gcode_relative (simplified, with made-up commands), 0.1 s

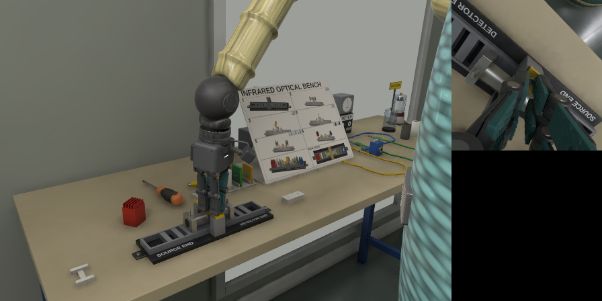R 555 -310 79, 7 -1 -100, 6 100 0, 8. Camera 213 299 433, 43 -85 -32, -89 -45 0

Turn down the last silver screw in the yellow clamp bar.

G91 G1 X-1.2 Y-2.4 Z0.0 A-0.2 B-0.5 C-10.3 S6.6
